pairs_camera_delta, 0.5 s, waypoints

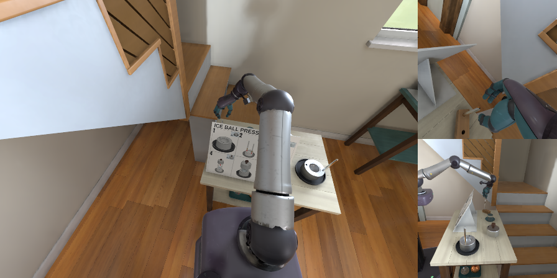R 83 -136 914, 0 60 80, -100 7 -6, 32, tips 15 23 124, 24 70 126, 6 70 126, -10 40 66, -21 39 60. Base. Camera 841, 0 -60 -80

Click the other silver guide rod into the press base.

position x=+0 y=+42 z=+56 rotation rx=+0.2 ry=-0.1 rz=+0.1 grip=-10 thumb thumb_x=+1 thumb_y=+4 thumb_z=+0 index index_x=-1 index_y=-4 index_z=+0 middle middle_x=+0 middle_y=-4 middle_z=+0 ring ring_x=+0 ring_y=+0 ring_z=+0 little little_x=+0 little_y=+0 little_z=+0 | base forward=+0 left=+0 turn_left=+0.0
